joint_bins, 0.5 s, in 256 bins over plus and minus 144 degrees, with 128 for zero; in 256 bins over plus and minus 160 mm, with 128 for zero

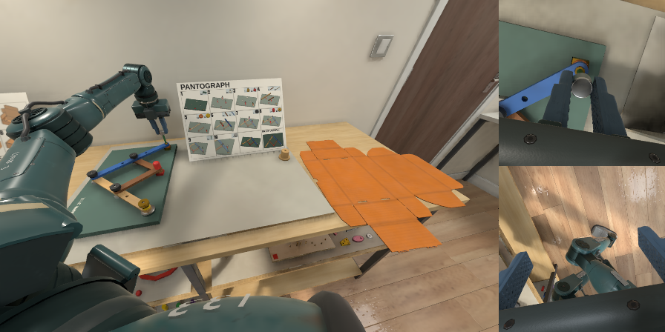R joints 82 110 -70 131 -80 97 -101, 248 -431 112, 0 0 -100, -84 -55 0, 110. L joints 93 60 -80 46 79 -91 20, 530 606 115, 14 10 -98, 58 -81 0, 20. Torso joints 304. Base. Camera 108 34 424, 72 31 -63, 40 -92 0

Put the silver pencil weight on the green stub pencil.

128 128 128 128 128 128 128 255 128 128 128 128 128 128 128 82 128 128 128 128
